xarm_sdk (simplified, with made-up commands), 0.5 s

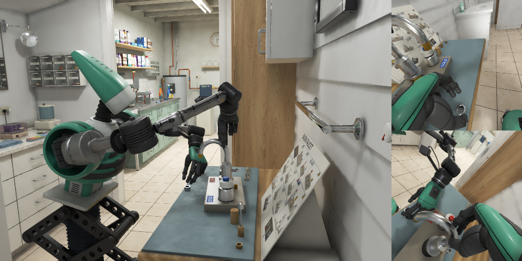R 575 1 218, -1 2 -100, -17 99 2, 12, tips 15 32 124, 24 60 125, 5 58 125, -10 43 56, -22 42 51. L 421 45 60, -31 -27 -91, -59 80 -4, 43, tips 15 -18 124, 24 -76 125, 6 -76 125, -10 -40 66, -21 -39 59. Base. Camera 713 -1161 470, -20 96 -17, 98 20 -2
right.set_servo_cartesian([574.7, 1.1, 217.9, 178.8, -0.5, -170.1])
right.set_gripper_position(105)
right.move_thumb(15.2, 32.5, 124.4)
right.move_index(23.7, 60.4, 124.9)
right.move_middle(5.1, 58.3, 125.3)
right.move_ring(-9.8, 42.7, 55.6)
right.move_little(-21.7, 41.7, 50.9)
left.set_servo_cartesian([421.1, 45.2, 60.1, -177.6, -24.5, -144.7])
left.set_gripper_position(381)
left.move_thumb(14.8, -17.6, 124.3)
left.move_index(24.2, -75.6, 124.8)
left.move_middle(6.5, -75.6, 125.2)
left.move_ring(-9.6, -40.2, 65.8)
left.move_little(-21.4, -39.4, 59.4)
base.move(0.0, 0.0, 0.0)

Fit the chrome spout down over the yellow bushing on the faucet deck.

right.set_servo_cartesian([573.7, 0.5, 211.4, 178.8, -0.5, -170.2])
right.set_gripper_position(0)
right.move_thumb(15.6, 54.5, 116.4)
right.move_index(22.2, 51.3, 122.0)
right.move_middle(5.2, 46.6, 119.7)
right.move_ring(-10.0, 42.6, 55.6)
right.move_little(-21.3, 41.4, 51.4)
left.set_servo_cartesian([420.7, 45.4, 60.5, -177.6, -24.5, -144.7])
left.set_gripper_position(384)
left.move_thumb(15.4, -17.1, 124.3)
left.move_index(24.2, -74.9, 124.8)
left.move_middle(6.4, -76.3, 125.2)
left.move_little(-21.2, -39.5, 59.4)
base.move(0.0, 0.1, 0.0)
